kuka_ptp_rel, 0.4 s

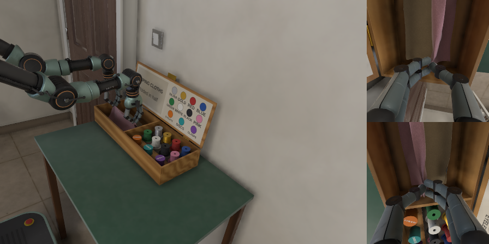R joints 46 -12 48 -6 -85 7, 667 -105 110, 14 7 -99, 99 2 14, 0, tips 0 -11 144, 12 0 145, -12 1 145. L joints 45 -13 50 -7 -86 10, 662 100 111, 14 -6 -99, -99 -3 -14, 0, tips 0 11 145, 12 -2 146, -12 -1 145. Torso joints 776. Base. Camera 115 -1012 736, 61 62 -50, 76 -64 13

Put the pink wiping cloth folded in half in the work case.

R: PTP_REL {A1 0.86, A2 0.10, A3 -4.64, A4 -0.91, A5 8.12, A6 0.26}
R: GRIP(0.6)
L: PTP_REL {A1 0.62, A2 0.07, A3 -4.30, A4 -1.22, A5 7.94, A6 0.39}
L: GRIP(0.4)
